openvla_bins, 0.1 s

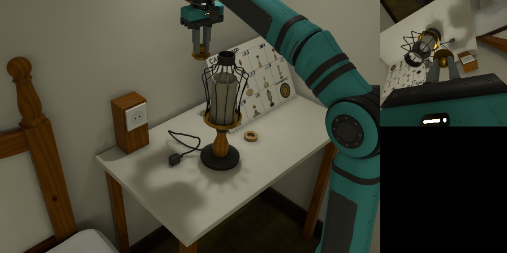R 31 -224 1135, -1 81 59, -85 30 -43, 21. Camera 938, 1 -81 -59

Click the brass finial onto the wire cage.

142 121 132 128 128 128 0
